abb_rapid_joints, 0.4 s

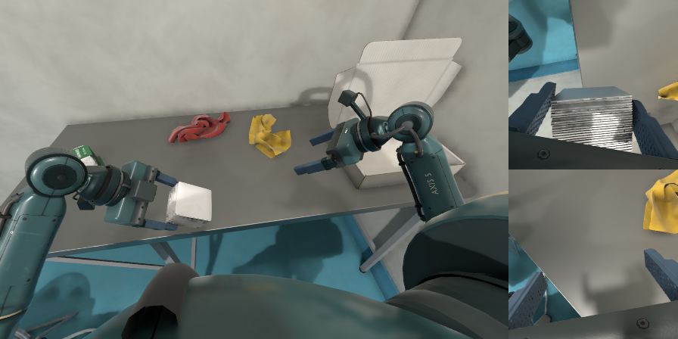R joints 3 38 18 128 -109 89 -21, 419 -276 975, 53 51 -67, 68 -73 -1, 110. L joints 31 24 -29 117 65 -97 -64, 409 55 929, 7 -58 -81, 87 -37 34, 82. Torso joints 386. Base. Camera 105 -26 1315, 65 -23 -72, -33 -94 0
T_ROB_R: MoveAbsJ [2.9,37.7,18.5,128.0,-108.6,89.0,-20.6], vmax, fine, tool0;
T_ROB_R: g_MoveTo 109.9;
T_ROB_L: MoveAbsJ [31.5,23.7,-28.7,116.8,64.8,-97.3,-63.7], vmax, fine, tool0;
T_ROB_L: g_MoveTo 81.6;
Set_torso [386.1];
Set_base [0.0,0.0,0.0];

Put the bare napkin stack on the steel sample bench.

T_ROB_R: MoveAbsJ [2.9,37.7,18.5,128.0,-108.5,89.0,-20.6], vmax, fine, tool0;
T_ROB_L: MoveAbsJ [37.4,14.1,-33.1,102.2,60.3,-91.8,-62.2], vmax, fine, tool0;
T_ROB_L: g_MoveTo 76.1;
Set_base [0.1,0.0,0.0];
